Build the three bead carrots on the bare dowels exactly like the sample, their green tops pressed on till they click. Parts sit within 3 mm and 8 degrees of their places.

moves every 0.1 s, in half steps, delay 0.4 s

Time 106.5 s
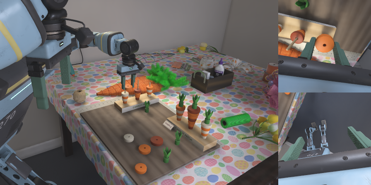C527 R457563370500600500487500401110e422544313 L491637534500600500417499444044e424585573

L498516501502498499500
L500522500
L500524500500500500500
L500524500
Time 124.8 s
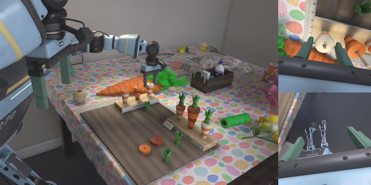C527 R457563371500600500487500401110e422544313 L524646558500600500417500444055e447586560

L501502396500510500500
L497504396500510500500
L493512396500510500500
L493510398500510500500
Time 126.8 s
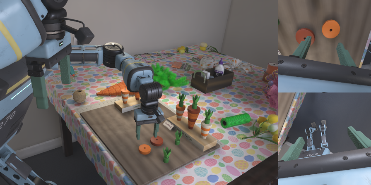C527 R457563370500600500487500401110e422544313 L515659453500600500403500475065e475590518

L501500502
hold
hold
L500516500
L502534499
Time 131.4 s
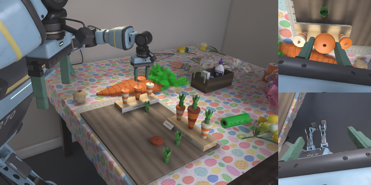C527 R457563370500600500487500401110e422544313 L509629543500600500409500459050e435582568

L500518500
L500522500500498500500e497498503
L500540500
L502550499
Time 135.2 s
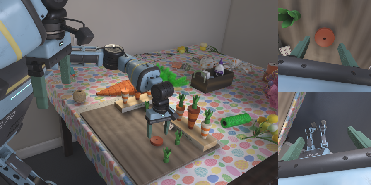C527 R457563370500600500487500401110e422544313 L528660464500600500409500460071e475590519

L501520502
L500512500
hold
hold
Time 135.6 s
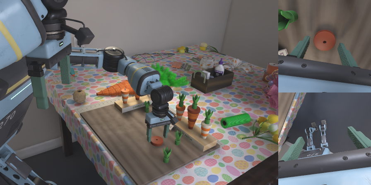C527 R457563370500600500487500401110e422544313 L528667464500600500409500459071e475594518

L500500500500500500476
hold
hold
hold
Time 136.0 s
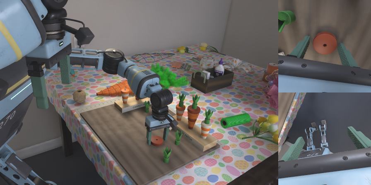C527 R457563370500600500487500401110e422544313 L528669464500600500409500459071e475595517

L500498500
L498484510
L495466524
L489450549
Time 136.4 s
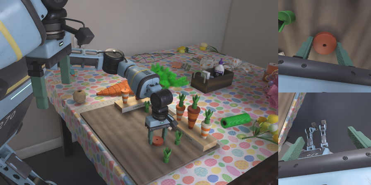C527 R457563370500600500487500401110e422544313 L528669464500600500409500459056e475595517

L483444569e478462567
L482444583
L481448585
L480450586
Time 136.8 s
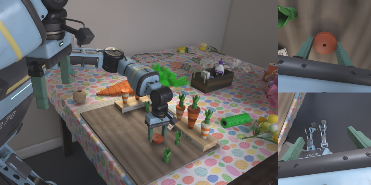C527 R457563370500600500487500401110e422544313 L527664468500600500409500459056e473592524

L479452589
L479454590e457480561
L479456590e452476559
L479458590
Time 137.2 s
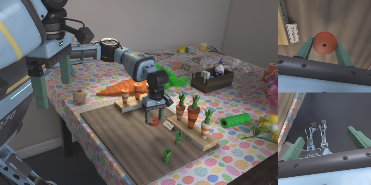C527 R457563370500600500487500401110e422544313 L523652486500600500409500459056e465585540

L479458590
L478460591
L478462591
L478464591
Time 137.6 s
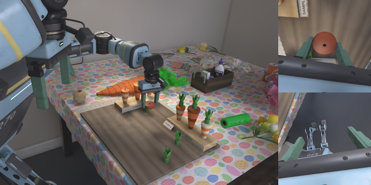C527 R457563370500600500487500401110e422544313 L519642506500600500409500459056e455581553

L478468587
L482476572
L485486550
L492494526
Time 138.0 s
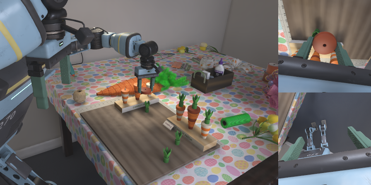C527 R457563370500600500487500401110e422544313 L514633526500600500409500459056e444580563

hold
hold
hold
L491502519e485498511
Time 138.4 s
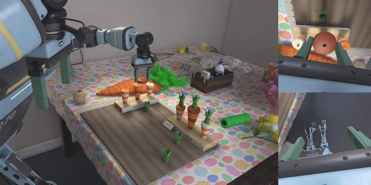C527 R457563370500600500487500401110e422544313 L510629540499600500409500459056e438581567

L483504536499502498500e473500519
L482504539e472504515
L485506531500500500500e482506513
L492508517e490504507
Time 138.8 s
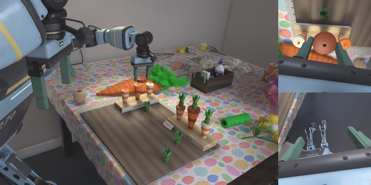C527 R457563370500600500487500401110e422544313 L510629541499600500409500459056e437581567

L498512505e497502503
L500518500e500502500
L500522500
L500524500
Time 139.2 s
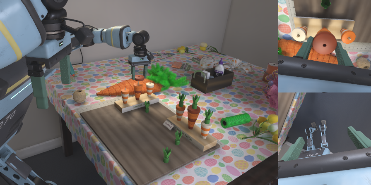C527 R457563370500600500487500401110e422544313 L507630548500600500409500459056e432582570

L500524500
L500518500
L500510500500500500511
L500504500
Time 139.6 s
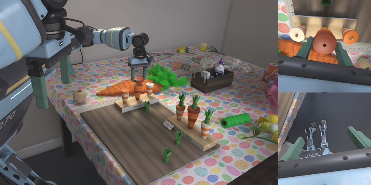C527 R457563370500600500487500401110e422544313 L506634548500600500409500459056e432582570

hold
hold
hold
hold
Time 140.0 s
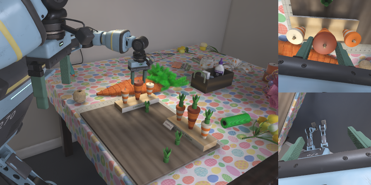C527 R457563370500600500487500401110e422544313 L506637548500600500409500459067e432583570

L507492486
L513484470503500501500
L519482460511500504500
L522488457519500507479
L528502450525500511500
L531516447528500514500e578484440
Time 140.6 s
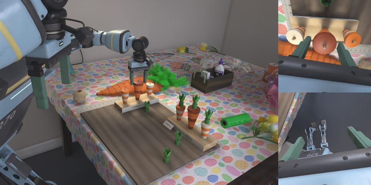C527 R457563371500600500487500401110e422544313 L507636546500600500409500459067e434582569

L532528448531500515500
L531534453531500515500
L529544458531500515500
L527550462530500513500
